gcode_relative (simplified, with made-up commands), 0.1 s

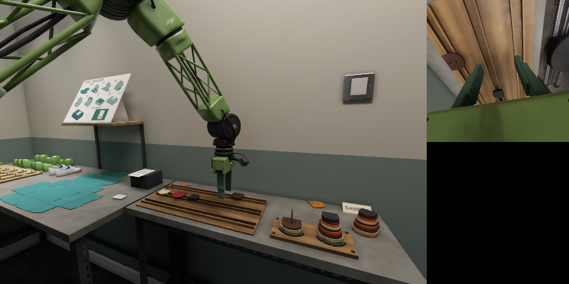R 866 -49 77, 0 0 -100, -90 -43 0, 62. Base. Camera 408 -524 357, 65 75 -14, 76 -65 -2

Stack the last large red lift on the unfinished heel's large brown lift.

G91 G1 X-8.1 Y27.0 Z-2.3 A0.2 B-0.1 C0.5 S62.4
